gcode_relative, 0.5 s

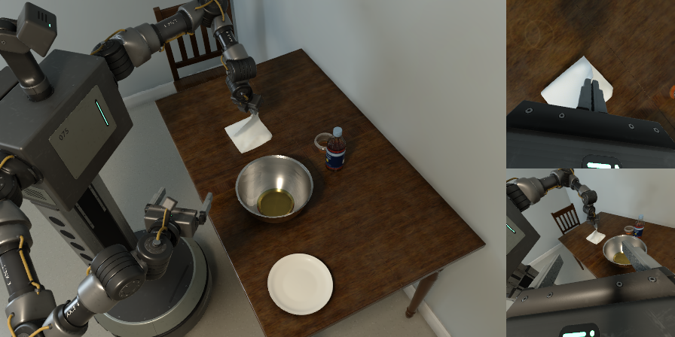R 477 -93 1184, -17 94 -30, 99 17 -2, 110. L 391 545 861, 6 37 -93, 99 -16 0, 2. Camera 908 -574 2016, -28 57 -77, 93 35 -9

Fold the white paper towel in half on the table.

T2 G91 G1 X33.8 Y-12.5 Z-38.5 A-2.3 B0.5 C9.5 S0.3
